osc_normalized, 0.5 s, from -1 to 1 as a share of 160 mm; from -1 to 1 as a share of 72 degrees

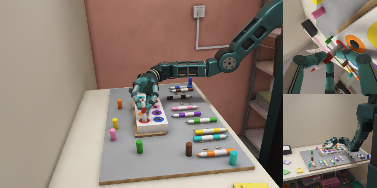R 677 -57 105, 47 76 -45, -86 29 -41, 22, tips 0 -17 153, 21 12 152, -15 9 154. Camera 947 638 498, -32 -85 -41, -93 38 -6

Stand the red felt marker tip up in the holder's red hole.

[-0.039, -0.063, 0.001, 0.000, 0.000, 0.000, 0.50, 0.000, -0.050, -0.005, 0.037, 0.018, 0.002, -0.046, 0.029, -0.005]
